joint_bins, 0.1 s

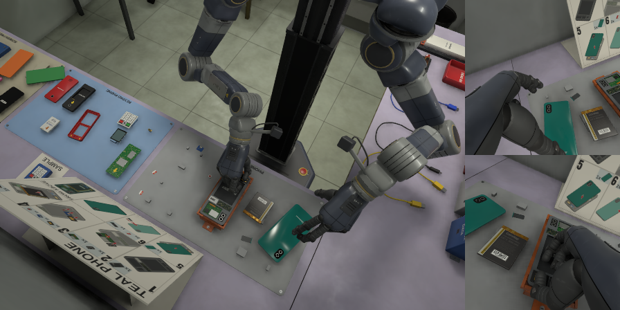R joints 33 22 -87 108 -6 -75 68, 417 39 32, 6 31 -95, 100 -3 5, 7, tips 18 31 105, 18 63 108, 7 43 74, -10 41 66, -21 39 59. L joints 79 51 -72 115 63 -76 30, 454 230 165, 0 -41 -91, -100 1 0, 96, tips 15 12 123, 23 -106 124, 6 -106 125, -10 -40 66, -22 -39 60. Torso joints 610. Base. Camera 774 166 880, -44 -21 -87, -50 86 5

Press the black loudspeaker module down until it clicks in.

129 128 128 126 128 130 128 20 128 128 128 128 128 128 128 128 128 128 128 128 128 128 128 128 128 128 127 128 128 128 255 128 128 128 128 128 128 128 128 128 128 128 128 128 128 128 128 128 128 128
